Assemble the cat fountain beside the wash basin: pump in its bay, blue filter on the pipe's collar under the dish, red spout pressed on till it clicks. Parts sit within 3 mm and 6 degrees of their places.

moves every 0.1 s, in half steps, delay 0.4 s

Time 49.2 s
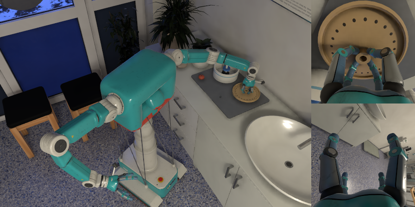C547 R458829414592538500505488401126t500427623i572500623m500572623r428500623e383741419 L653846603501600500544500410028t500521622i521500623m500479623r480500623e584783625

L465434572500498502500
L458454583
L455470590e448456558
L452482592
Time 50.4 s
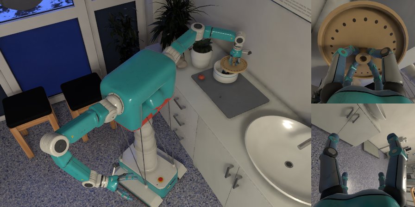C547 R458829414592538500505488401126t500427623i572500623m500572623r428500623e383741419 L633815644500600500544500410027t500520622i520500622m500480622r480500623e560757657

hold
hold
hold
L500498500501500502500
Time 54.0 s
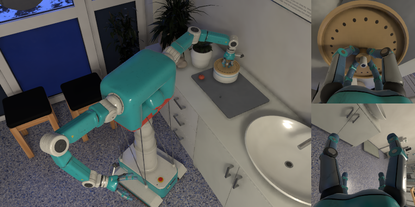C547 R458829414592538500505488401126t500427623i572500623m500572623r428500623e383741419 L626832658497600501545502411027t500520622i520500622m500480622r480500623e556765659

Lt500503499i503500499m500497499r497500499
Lt500505500i505500500m500495500r493500499
Lt500505500i506500500m500495500
Lt500503501i504500501
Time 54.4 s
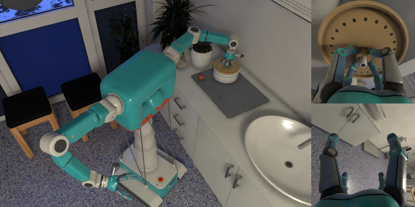C547 R458829414592538500505488401126t500427623i572500623m500572623r428500623e383741419 L626831658498600501545502411030t500521622i522500623m500478623r479500624e556765659

Lr498500500
Lt500501501
hold
hold
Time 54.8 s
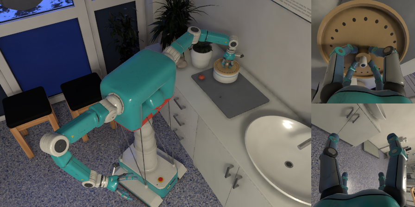C547 R458829414592538500505488401126t500427623i572500623m500572623r428500623e383741419 L626832658497600501545502411040t500527622i526500623m500474623r473500623e556765659

L500476500t500509500i509500500m500491500r492500500
L498454500500502498500t500514500i518500499m500485500r486500500
L488442497506502491500i514500500
L472444496512500482500e443478532
L456460494518500475500i502500500e417502538
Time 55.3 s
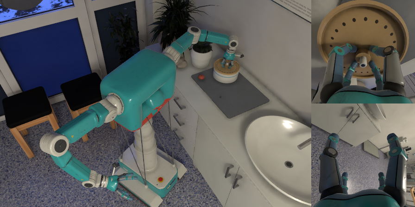C547 R458829414592538500505488401126t500427623i572500623m500572623r428500623e383741419 L626832658497600501545502411043t500529623i528500623m500472623r471500623e556765659

L445478491521500472500e406530536
L439488490521500470500e401556526
L439492488523500472500e408564516
L439494488525500473500e417568503
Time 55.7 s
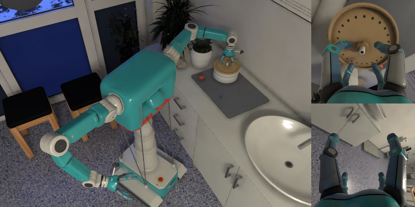C547 R458829414592538500505488401126t500427623i572500623m500572623r428500623e383741419 L623821657504600506545503411070t500542623i543500623m500459623r459500623e549759663

L435498487524500475500e417568495
L426502485519500482500e414564488
L417508485512500493500e417550485
L425514487500500508500e441524488
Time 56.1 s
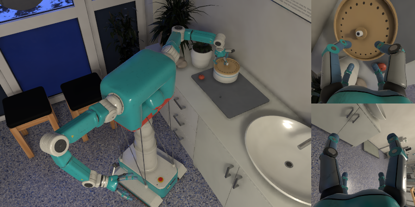C547 R458829414592538500505488401126t500427623i572500623m500572623r428500623e383741419 L611818656526594521546507411072t500542623i543500623m500457623r457500623e528769669

L439522490486500524500
L452534493477498530500
L460542495475500529500
L468548497475500527500
